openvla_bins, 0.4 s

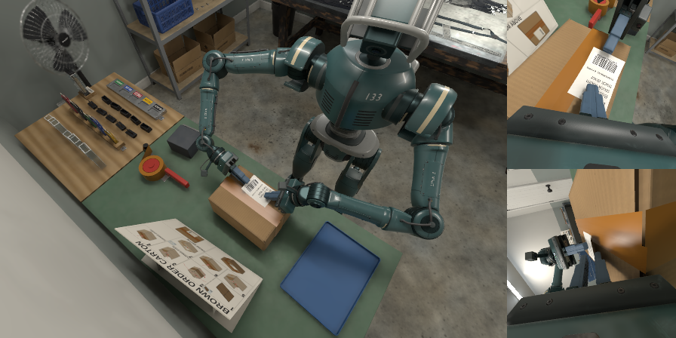R -30 45 938, 74 67 -4, -24 31 92, 13. L 54 98 912, -68 8 72, 40 -79 47, 0. Base. Camera 1830, -3 -52 -85

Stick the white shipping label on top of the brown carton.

103 108 135 128 128 128 30 122 125 132 128 128 128 0 128 128 128
